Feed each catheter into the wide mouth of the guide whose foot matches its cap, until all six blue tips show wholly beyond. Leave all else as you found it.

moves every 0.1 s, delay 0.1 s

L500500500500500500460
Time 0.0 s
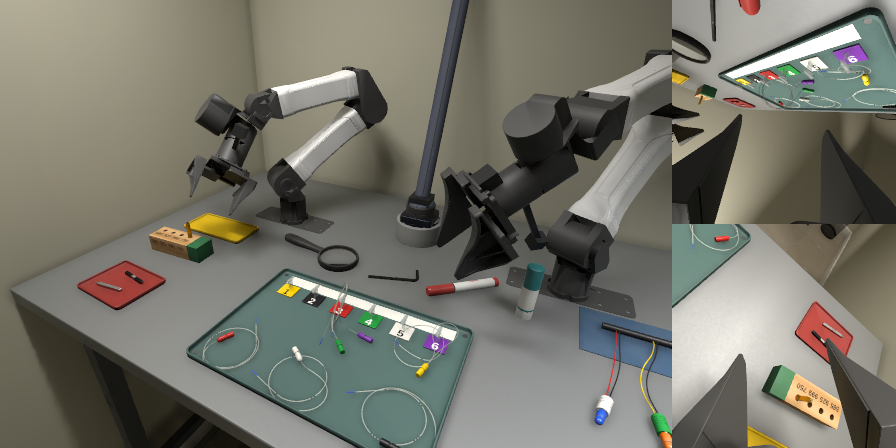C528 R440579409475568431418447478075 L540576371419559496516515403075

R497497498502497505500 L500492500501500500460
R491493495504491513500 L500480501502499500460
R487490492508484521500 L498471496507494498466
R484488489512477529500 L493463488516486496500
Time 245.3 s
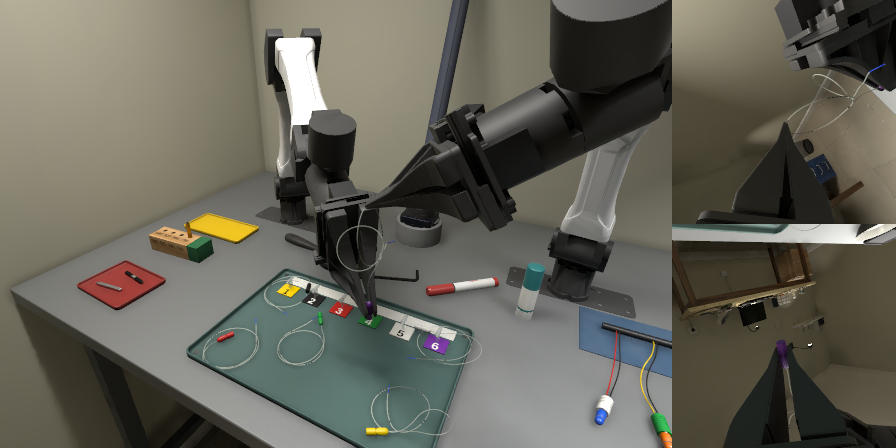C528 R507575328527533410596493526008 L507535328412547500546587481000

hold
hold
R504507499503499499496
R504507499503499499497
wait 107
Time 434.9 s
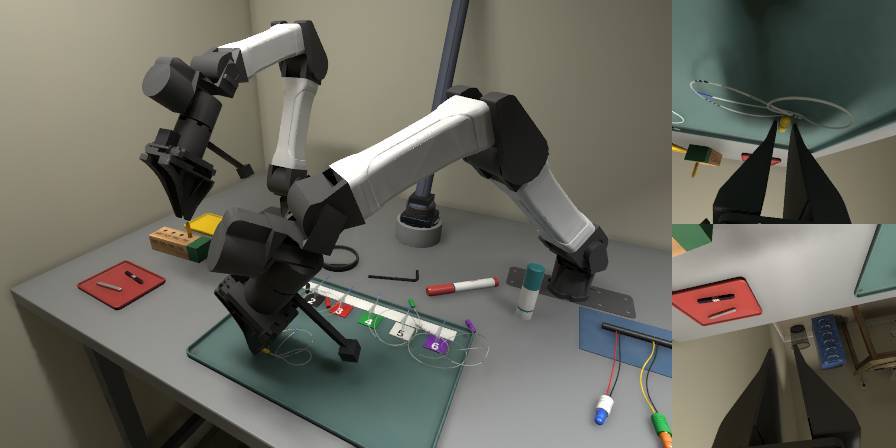C528 R432577395472582451588501452019 L468603355441576527459501409014

R505498487501492501500 L499486498500501502500
R511498475502484502500 L498455497499501504500
R520502461504472503500 L501436495498498504500
R529506451506461504500 L506423492498494503500
R539512450508451504500 L520430487498487503500
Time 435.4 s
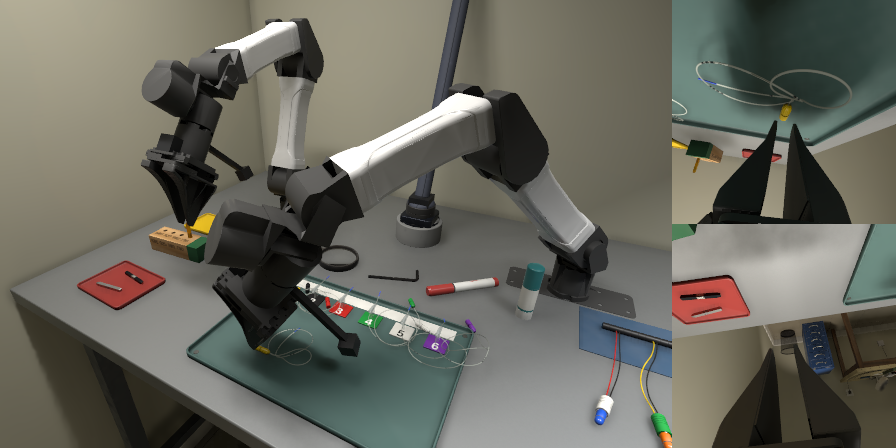C528 R436578390477584451593504463019 L468598354440575527460501409014

R547518452510444503500 L540446483499479501500
R550521450509439503500 L559462477500471499500
R551522449507436503500 L572479472501465497500
R551521448504435502500 L571488468500461499500
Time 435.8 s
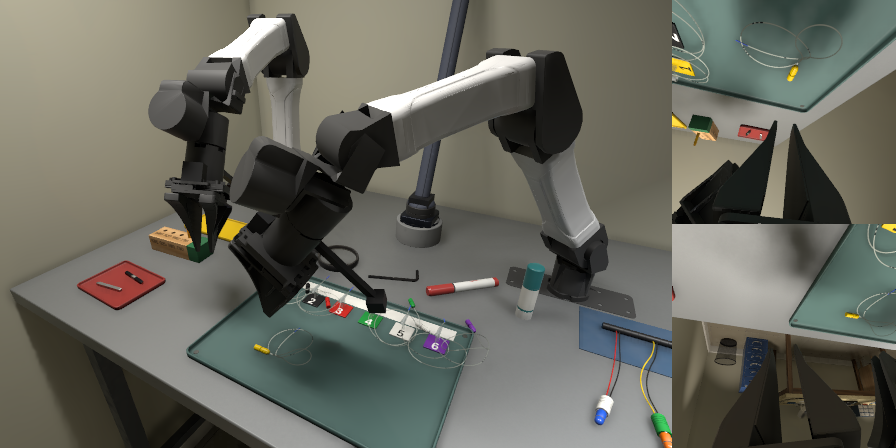C528 R448583376498588453599508511019 L479583352437576519473501404014

R552520447501434501500 L569489466499460501500
R552520448498435500500 L567486467498459503500
R550521450496437499500 L566482467497459505500
R543527454494445499500 L565480466497458506500
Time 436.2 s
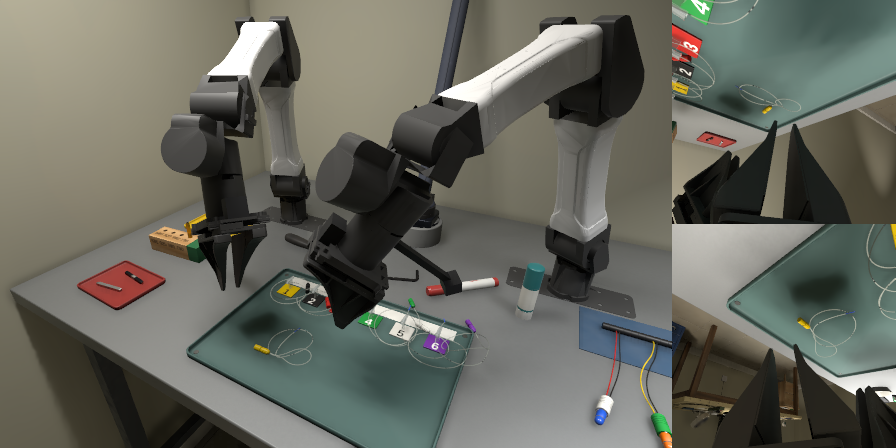C528 R461589360520589460578510562019 L502584345439579499506504400014

R535532460492455499500 L567483467497458505500
R524539478495469499500 L573488470499458503500
R516540492498480498500 L578493474501459500500
R510531496 L580495477502459500500
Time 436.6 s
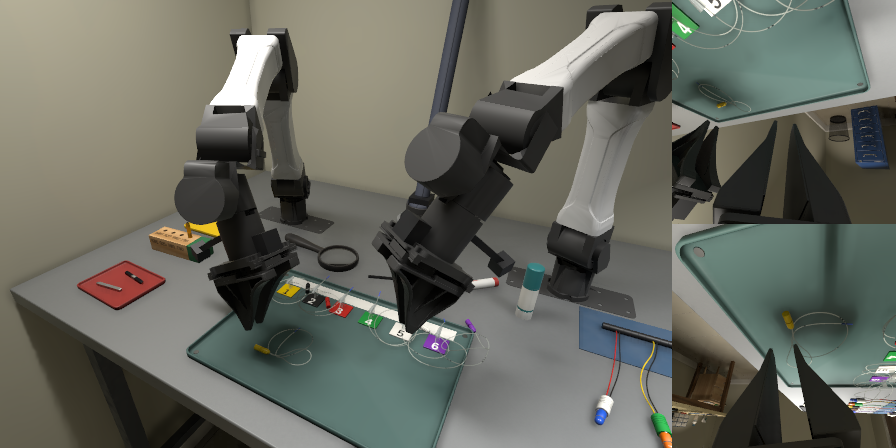C528 R470598351535589469548512587019 L522580338442578476541503409014

L579495478501460501500
L574497483501463501500
R506513498 L567499487502467501500
L557501491502472500500
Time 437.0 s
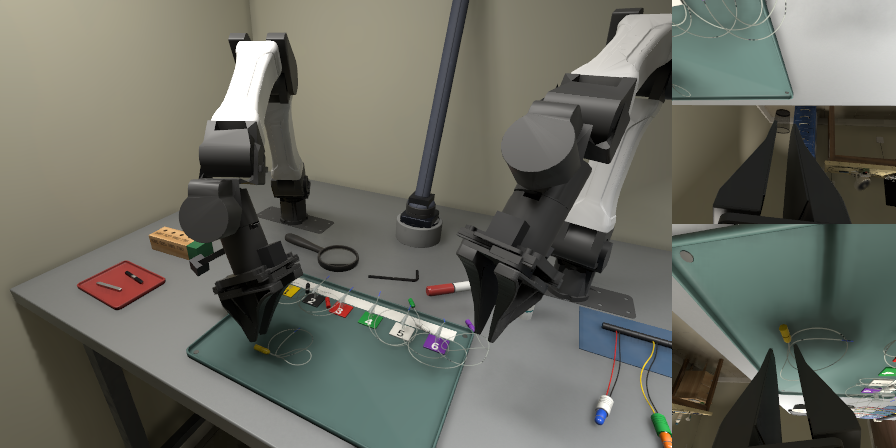C528 R470602351536588470544513589019 L543577330452576457571504429014

L547503495502477500500
L535505500
L524506503503489499500
L515506505
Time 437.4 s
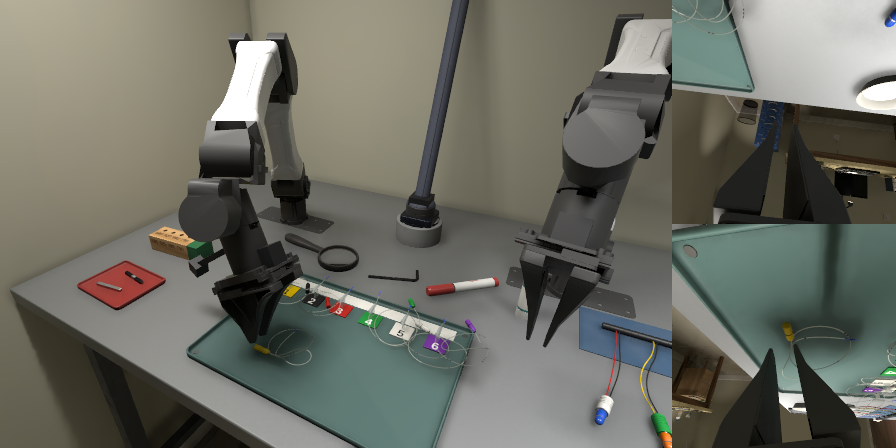C528 R470602351536588469543514589019 L554576326460575447583505444014

hold
R505512501
R502511500498498501500
R499512500496499503500 L509506505502497498500
R498523502498499503500
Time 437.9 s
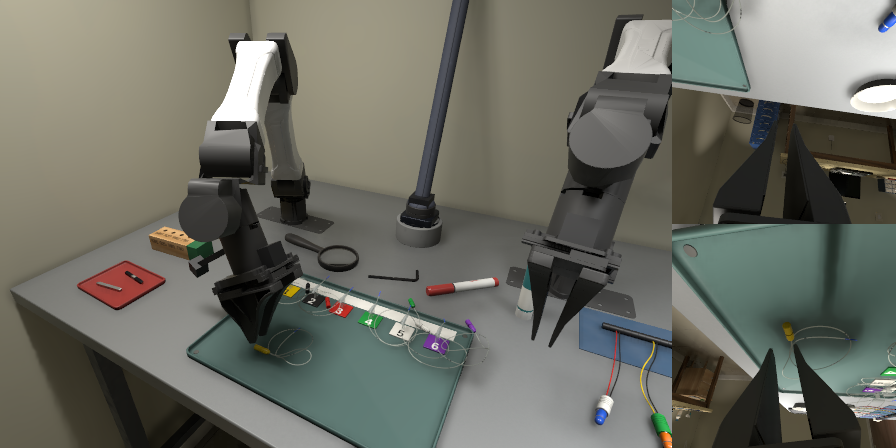C528 R470602351536588469543514589019 L555576326461575447584506446014

R498530503500499503500
R497526500500499503500
hold
hold
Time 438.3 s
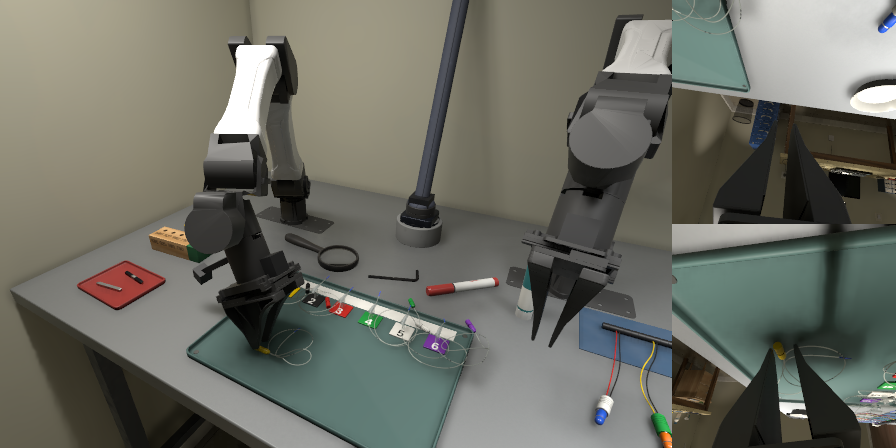C528 R470607352536588469543514589019 L555576326461575447584506446014

R499513496501500501500
R500509495502501500500
R501508493502501499500 L509505505
R501509492
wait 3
